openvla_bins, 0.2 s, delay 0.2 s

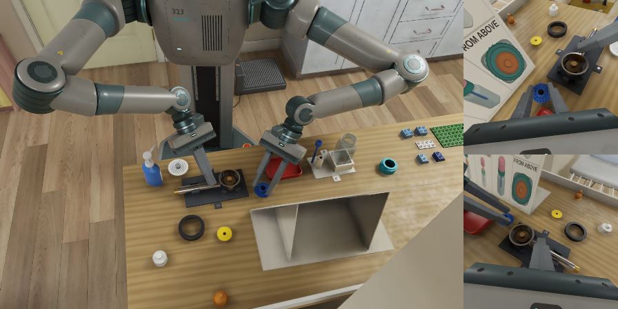R -62 79 1045, 38 89 24, -82 45 -36, 0. L 95 99 1065, -38 86 34, -80 -49 35, 38. Camera 933, 2 -60 -80

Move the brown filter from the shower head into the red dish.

128 128 128 128 128 128 0 102 114 115 133 141 137 75
